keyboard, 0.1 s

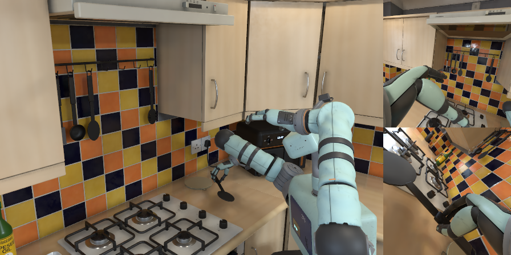R 133 690 1519, -31 95 -1, -91 -30 -29, 17, tips 12 25 104, 17 55 105, 4 55 104. L 208 230 888, -18 48 86, 96 29 4, 81, tips 13 10 103, 18 -89 104, 3 -89 105. Camera 1707, 0 26 96, 100 0 0

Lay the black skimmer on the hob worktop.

R> d19 f6 w11 q3 l2 x15
